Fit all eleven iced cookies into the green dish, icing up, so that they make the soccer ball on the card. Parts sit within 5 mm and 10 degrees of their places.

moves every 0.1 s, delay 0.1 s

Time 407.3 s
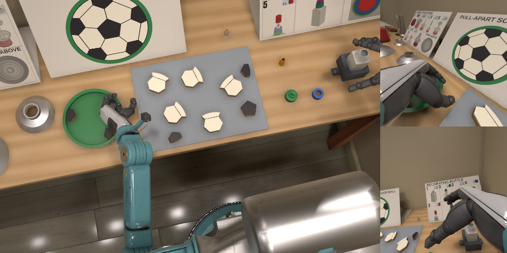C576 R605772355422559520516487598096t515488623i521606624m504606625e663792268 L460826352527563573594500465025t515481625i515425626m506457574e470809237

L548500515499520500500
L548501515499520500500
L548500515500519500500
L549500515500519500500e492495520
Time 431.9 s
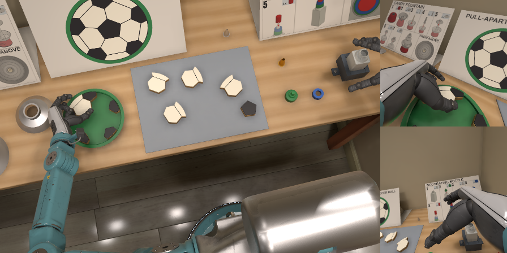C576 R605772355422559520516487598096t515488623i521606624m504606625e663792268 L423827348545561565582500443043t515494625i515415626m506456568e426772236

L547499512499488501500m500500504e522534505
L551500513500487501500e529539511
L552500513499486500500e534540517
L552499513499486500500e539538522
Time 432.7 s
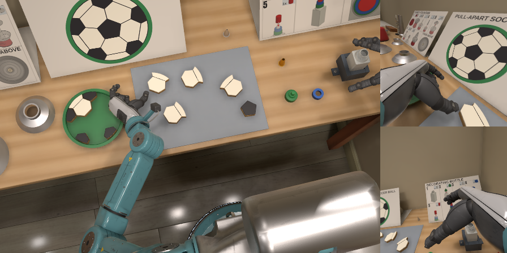C576 R605772355422559520516487598096t515488623i521606624m504606625e663792268 L463826357518563575597500477048t515496625i515410626m506457574e452800248

L552500513499487500500e554514533
L552500513499486500500e556508534
L552501513499486500500e557501534
L552503514498487500500e556494534
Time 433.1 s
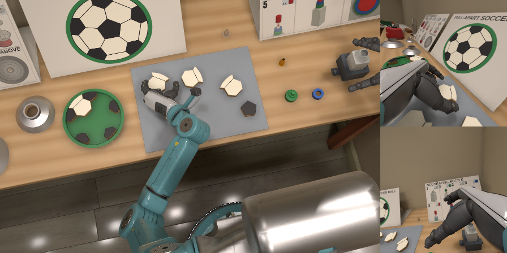C576 R605772355422559520516487598096t515488623i521606624m504606625e663792268 L484826363503564577600500497048t515496625i515410626m506457574e475806262

L550505513498488500500e547486536
L538506509499490500500e531484530
L523505506500493500500e517486521
L511504503
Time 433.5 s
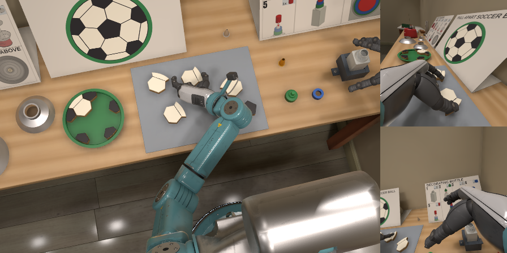C576 R605772355422559520516487598096t515488623i521606624m504606625e663792268 L504828368489565575599501514048t515496625i515410626m506457574e495801276

hold
hold
hold
hold
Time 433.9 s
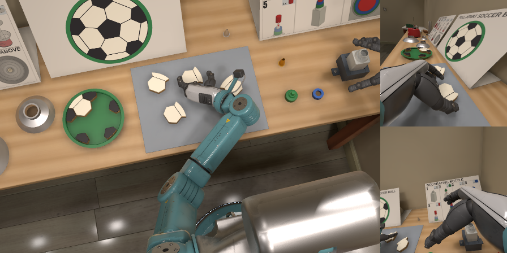C576 R605772355422559520516487598096t515488623i521606624m504606625e663792268 L506829368487566574599500517048t515496625i515410626m506457574e497799278

L496505501e494498503
L494511502e490497505
L495514502e491496506
L498514501e494496505
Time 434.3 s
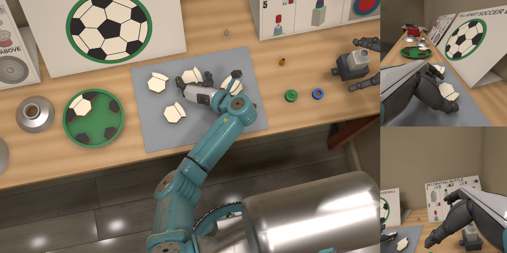C576 R605772355422559520516487598096t515488623i521606624m504606625e663792268 L505833369487565574599500517048t515496625i515410626m506457574e494798280

L500509500e497497503
hold
hold
hold
Lt500497500i500504500
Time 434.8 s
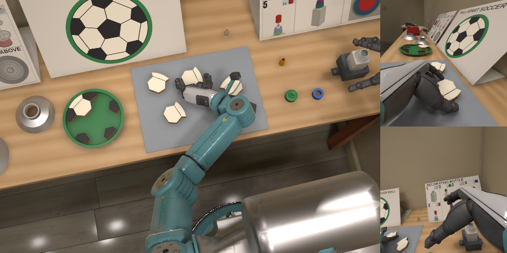C576 R605772355422559520516487598096t515488623i521606624m504606625e663792268 L505835369487566574599500517048t515496625i515410626m506457574e493798281

L500499501t500491500i500510500e497498503
Lt500490500i500511500
Lt500491500i500504500
Lt500502500
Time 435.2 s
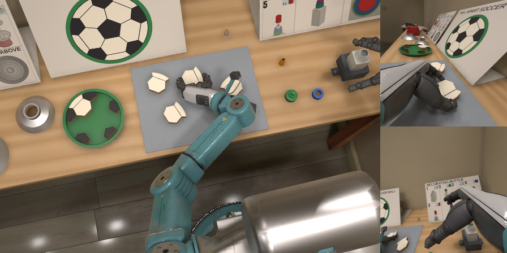C576 R605772355422559520516487598096t515488623i521606624m504606625e663792268 L505835369487566574599500517038t515490625i515418626m506457574e493797282

L500499500t500499500i500505500m500500499
L500490500m500500497
L498481499t500497500
L488478494500503500500t501495499m500500497
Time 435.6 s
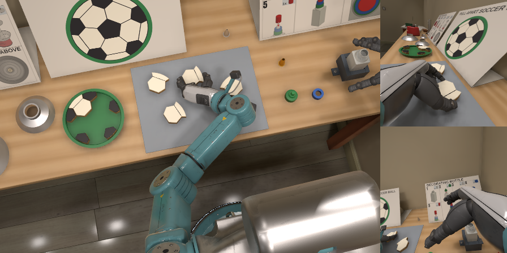C576 R605772355422559520516487598096t515488623i521606624m504606625e663792268 L505832369487566574599500517038t515491625i515419626m506457572e492797282

L475480487500507500500t501494499i501504499m500500497
L462488480500510500500i501505499m500500497e446507475
L454496476500511500500m500500497e438503467
L451500474500512500500t500495500e437498461
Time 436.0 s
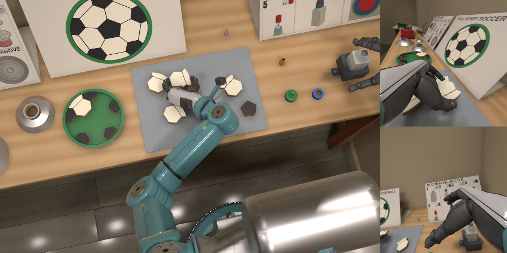C576 R605772355422559520516487598096t515488623i521606624m504606625e663792268 L493825363496566575600500506038t515490624i515419625m506456568e478799276

L451500474500513500500e439491458
L451500474500513500500e441484456
L451500474500513500500e444476455
L451501474500513500500e448468455
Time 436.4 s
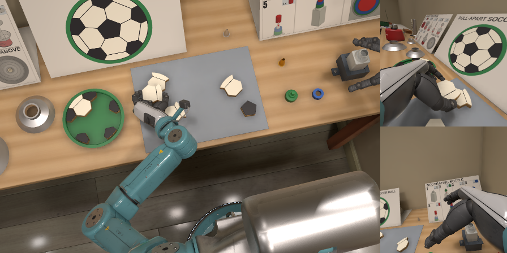C576 R605772355422559520516487598096t515488623i521606624m504606625e663792268 L473825352510566575599500487038t515490624i515419625m506456567e452796259

L451501474500513500500e453461457
L450503474500512500500e459457459
L452505475500512500500e467456464
L464508481500510500500e479467474
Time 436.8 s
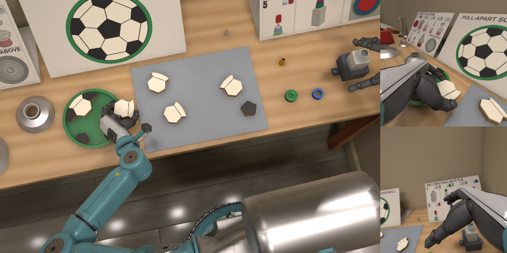C576 R605772355422559520516487598096t515488623i521606624m504606625e663792268 L450827340525566571594500467038t515490624i515419625m506456567e428776237

L477509488500506500500e490481486
L489506494
hold
hold
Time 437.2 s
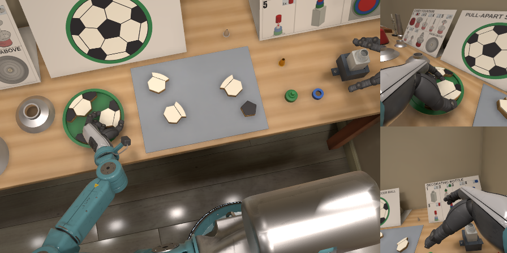C576 R605772355422559520516487598096t515488623i521606624m504606625e663792268 L444829337529566570592500462038t515490624i515419625m506456567e425771233

hold
L500501501
L499502502
L498503503
L499504502501500499500
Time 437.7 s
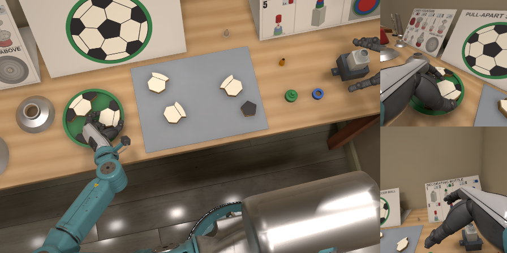C576 R605772355422559520516487598096t515488623i521606624m504606625e663792268 L444829337529566570592500462038t515490624i515419625m506456567e426771233

L500505501
L500505500500499500500
L500505500
L500506500
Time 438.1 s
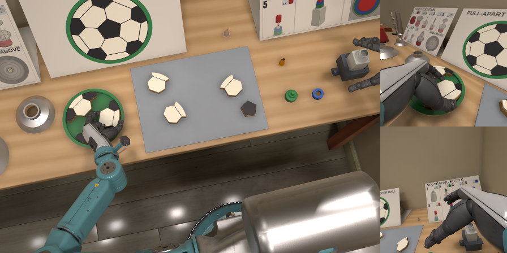C576 R605772355422559520516487598096t515488623i521606624m504606625e663792268 L443831337529565570593500463038t515490624i515419625m506456567e426773234

L500505500
hold
hold
L501497501493500502500
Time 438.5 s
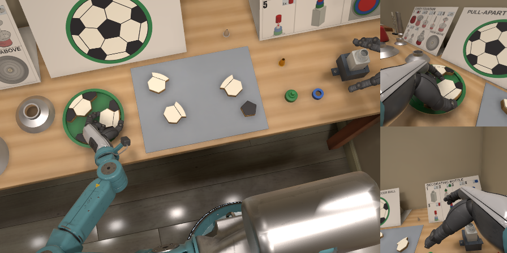C576 R605772355422559520516487598096t515488623i521606624m504606625e663792268 L443832337528565570593500463038t516490624i515420625m506456567e427774234

L501492502487500504500
L501488503484501506500
L501489501485501506500
L501493500490501503500
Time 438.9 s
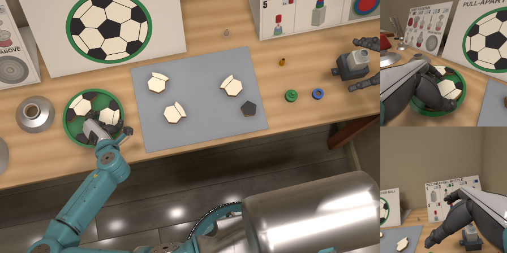C576 R605772355422559520516487598096t515488623i521606624m504606625e663792268 L443830338524578558593499462038t515490624i515420625m506456567e425771237

L500498500496500501500t502494500i500505500m500499499
hold
hold
hold
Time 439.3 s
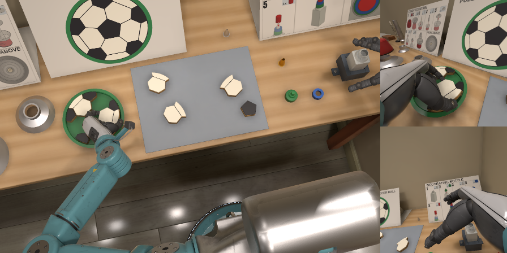C576 R605772355422559520516487598096t515488623i521606624m504606625e663792268 L443829337522582553593499462038t516490624i515419625m506456566e425770240

L500502500501499500500
L500504500t499495500
L500504500501499500500
L500504500
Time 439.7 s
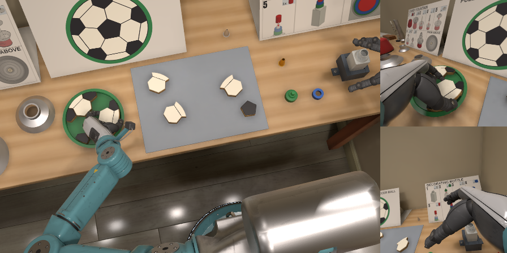C576 R605772355422559520516487598096t515488623i521606624m504606625e663792268 L443830338522581554593499463038t516490624i515419625m506455566e425771240

L500505500
L500505500
L500505500
L500504499
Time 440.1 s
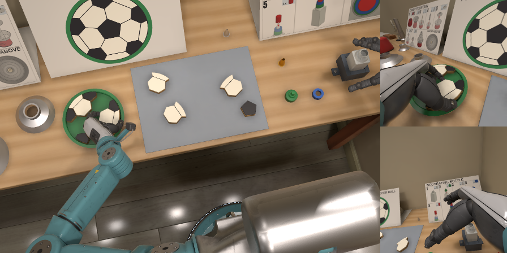C576 R605772355422559520516487598096t515488623i521606624m504606625e663792268 L443832338522581554593499464038t515490624i515419625m506455566e426772240

hold
L500501500
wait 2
L500500500t500498500i500503500
L500499500t500501500i500501500
Li500499500
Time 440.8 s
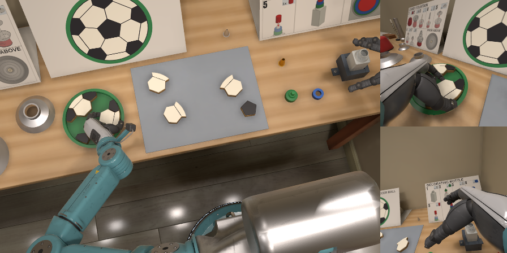C576 R605772355422559520516487598096t515488623i521606624m504606625e663792268 L443832337522581554593499464038t515490624i515419625m506455566e426772239

L500497500t500502500i500498500
L500489500t500502500i500497500
L502483501t500503500i500497500
L513485504501501499500t500504500i500493500m500501503
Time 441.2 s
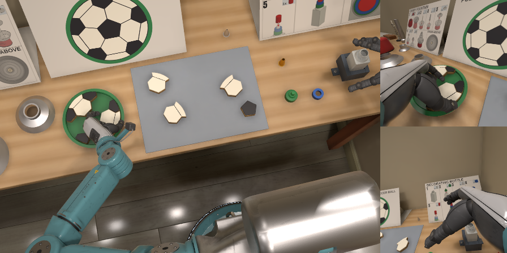C576 R605772355422559520516487598096t515488623i521606624m504606625e663792268 L444829337522581554593499464042t515493624i515417625m506455566e426771239

L526491507502503499500t500502500m500501505e503506509
L540497511503505499500m500500506e509515514
L549500513504506498500m500500505e515522517
L553500514505506498500e519525518
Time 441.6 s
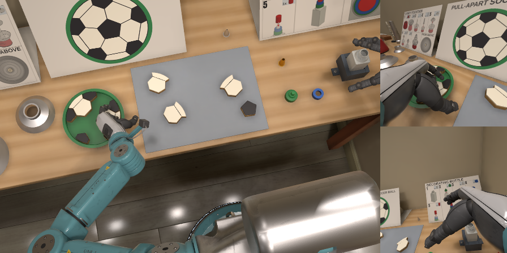C576 R605772355422559520516487598096t515488623i521606624m504606625e663792268 L456826341526579556591499459047t515495624i515411625m506456572e427774243

L553501514505507498500e521526519
L553501514504507498500m500500501e522525519
L553501514504506498500e524523520
L553500514505506497500e526521520
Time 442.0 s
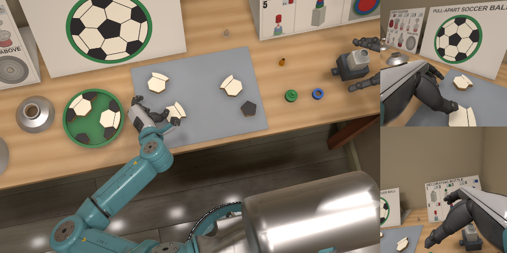C576 R605772355422559520516487598096t515488623i521606624m504606625e663792268 L479826347533574558587499450047t515495624i515411625m506456574e436784250

L553500514504506497500e528520520
L553501514504507497500e529518520
L553500514504507498500e530516520
L553500513504507497500e531514519
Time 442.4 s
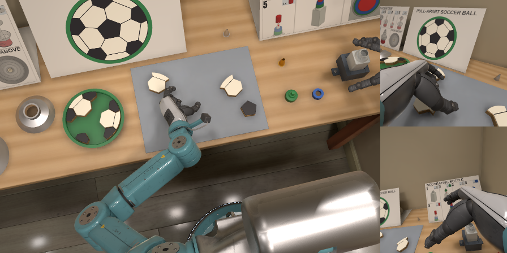C576 R605772355422559520516487598096t515488623i521606624m504606625e663792268 L502826352542569559582499443047t515495624i515411625m506456574e448793259

L552501514504506497500e532512519
L552503514504506497500e534510518
L550505514504506497500e534509516
L539507510503505498500e526506511
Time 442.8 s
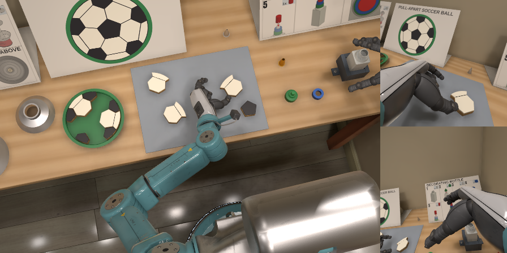C576 R605772355422559520516487598096t515488623i521606624m504606625e663792268 L525827358550564558576500435047t515495624i515411625m506456574e462798267

L524507506502503498500
L511504503
hold
hold
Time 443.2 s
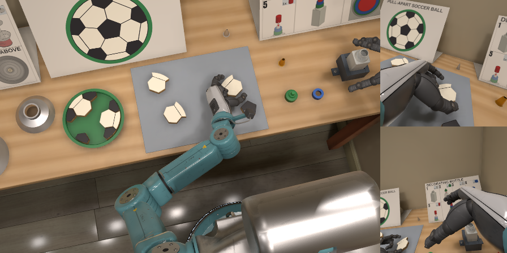C576 R605772355422559520516487598096t515488623i521606624m504606625e663792268 L534829361553562558574500433047t515495624i515411625m506456574e470800270

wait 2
L499505503
L499510506
L499514505
L499514502
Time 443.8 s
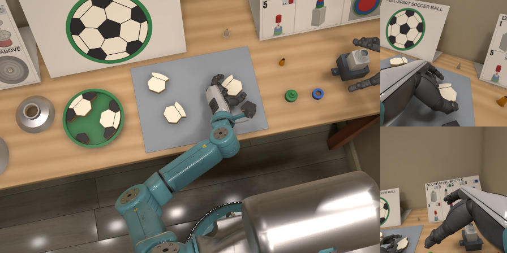C576 R605772355422559520516487598096t515488623i521606624m504606625e663792268 L534832362553562558574500433047t515495624i515411625m506456574e472801271

L500509500
hold
hold
hold
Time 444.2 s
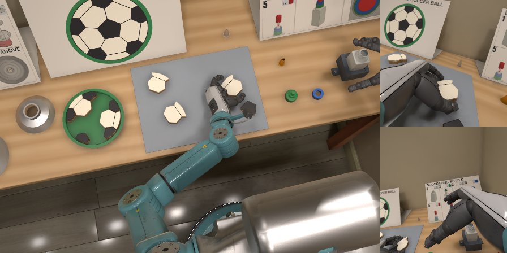C576 R605772355422559520516487598096t515488623i521606624m504606625e663792268 L534835362553562558574500433047t515495624i515411625m506456574e472801270

L500501499t500494500i500506500
Lt500489500i500511500
Lt500497500i500503500
Lt500495500i501505500m500500497
Lt500499500i501503500m499500500
Lt500496500i500506500m500500498
L500495500t500496500i500505500m500500497
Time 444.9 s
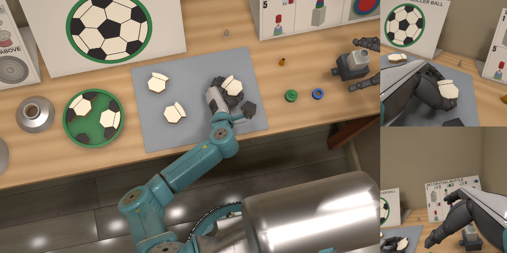C576 R605772355422559520516487598096t515488623i521606624m504606625e663792268 L534835362553562558574500433037t515489624i515418625m506456573e472801270

L500485500t500495500i500505500e495495505
L493477498500498500500t501494500m500500497
L481477494500494500500i501505500m500500497
L467483490500489500500
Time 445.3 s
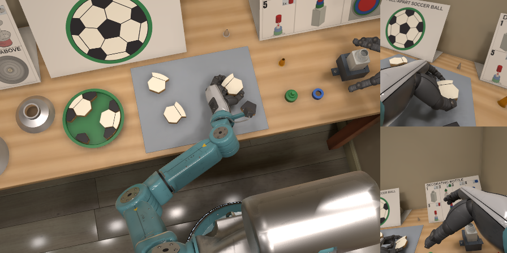C576 R605772355422559520516487598096t515488623i521606624m504606625e663792268 L531828362552562559575500434036t515488625i515419626m506456569e469800270

L456492487500486500500e482501484
L451498485500484500500e480500482
L449500485500483500500e482500481
L448501484500482500500e484500480
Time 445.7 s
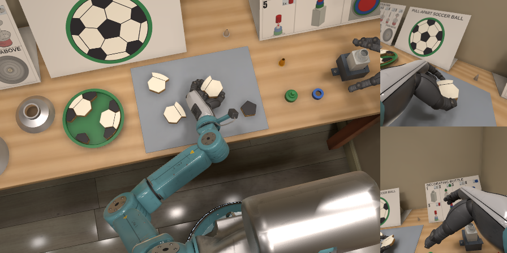C576 R605772355422559520516487598096t515488623i521606624m504606625e663792268 L515825357541562567586499448036t515488625i516419626m506456567e463800265

L448500485500482501500e484499481
L448500485500482501500e485498483
L449500485500483500500e485497483
L449500485500483500500e486496484
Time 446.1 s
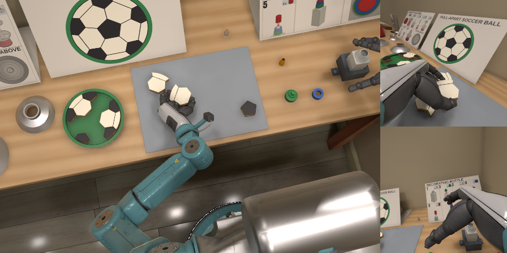C576 R605772355422559520516487598096t515488623i521606624m504606625e663792268 L492825351522562575596500472036t515488625i516419626m506456567e455799257

L449500485500482500500e487495486
L449501485500482500500e488494487
L449500486500483500500e488494488
L449500486500483501500e489494489
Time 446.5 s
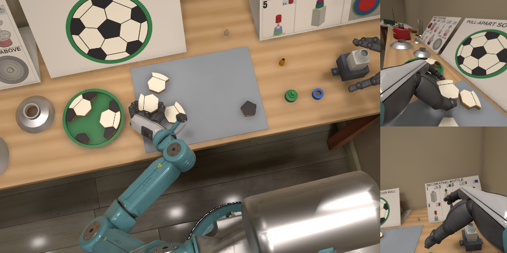C576 R605772355422559520516487598096t515488623i521606624m504606625e663792268 L470825345503562579600499497036t515488625i516419626m506456567e449797250

L449500486500482501500
L449500486500482500500e497500488
L448500486500482500500e499501488
L449502485500483500500e503504489
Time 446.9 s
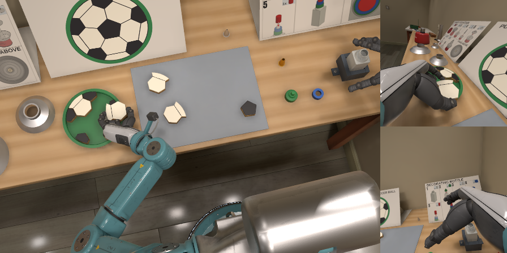C576 R605772355422559520516487598096t515488623i521606624m504606625e663792268 L447825339483562577598499522036t515488625i516419626m506456567e446795245

L449505485500483500500
L456508488499485500500
L469508492500489501500e507505499
L483506496500494501500e510508499
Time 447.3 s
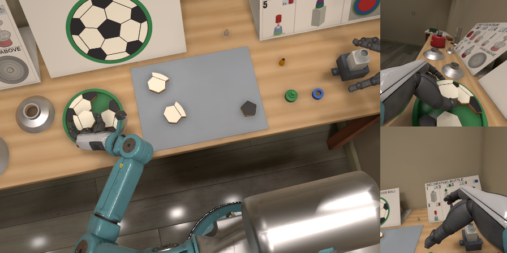C576 R605772355422559520516487598096t515488623i521606624m504606625e663792268 L424827333464562570589499546036t515488625i516419626m506456567e447797241

L494503498
L499501500500499500500
hold
hold
